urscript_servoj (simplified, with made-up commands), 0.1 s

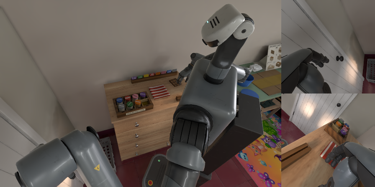R joints -51 43 38 107 100 -77 -87, 185 -535 110, 2 1 -100, 62 78 2, 57, tips 17 10 124, 27 83 125, 6 83 125, -13 41 67. L joints -11 60 49 133 76 -101 17, 397 457 457, 0 0 -100, -100 0 0, 96, tips 17 13 122, 29 -106 123, 6 -107 125, -18 -107 121. Torso joints 928. Base. Camera 116 473 920, 30 -63 -72, -89 -45 2
right: servoj([-0.8947, 0.7490, 0.6571, 1.8670, 1.7432, -1.3395, -1.5139])
right: rq_move(104)
right: set_thumb([0.017, 0.010, 0.124])
right: set_index([0.027, 0.083, 0.125])
right: set_middle([0.006, 0.083, 0.125])
right: set_ring([-0.013, 0.041, 0.067])
left: servoj([-0.1895, 1.0514, 0.8502, 2.3183, 1.3222, -1.7570, 0.2948])
left: rq_move(0)
left: set_thumb([0.017, 0.013, 0.122])
left: set_index([0.029, -0.106, 0.123])
left: set_middle([0.006, -0.107, 0.125])
left: set_ring([-0.018, -0.107, 0.121])
set_torso([0.928])
set_base([0.000, 0.000, 0.0000])

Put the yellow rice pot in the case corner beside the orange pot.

right: servoj([-0.9061, 0.7371, 0.7103, 1.7532, 1.7655, -1.3676, -1.5663])
right: rq_move(102)
right: set_middle([0.006, 0.084, 0.125])
right: set_ring([-0.013, 0.041, 0.066])
left: servoj([-0.1892, 1.0521, 0.8492, 2.3179, 1.3216, -1.7566, 0.2949])
set_base([0.000, 0.000, -0.0001])
